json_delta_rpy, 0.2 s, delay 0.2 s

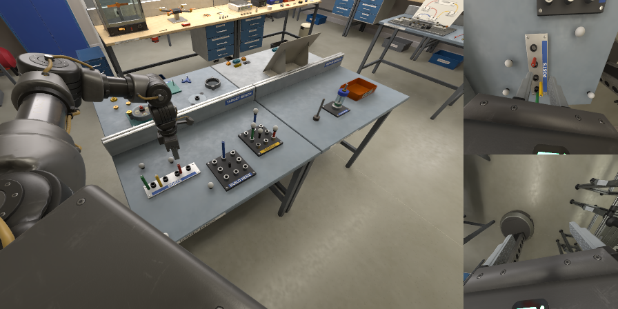R 391 -499 374, 0 0 -100, 0 -100 0, 110. L 457 519 172, 0 0 -100, -64 -77 0, 32. Base. Head 32 49. Camera 117 40 778, 56 35 -75, 52 -85 0

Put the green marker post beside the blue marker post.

{"left": {"position": {"x": -40.0, "y": 25.2, "z": -5.6}, "rotation": {"roll": -0.2, "pitch": 0.2, "yaw": 0.8}}}
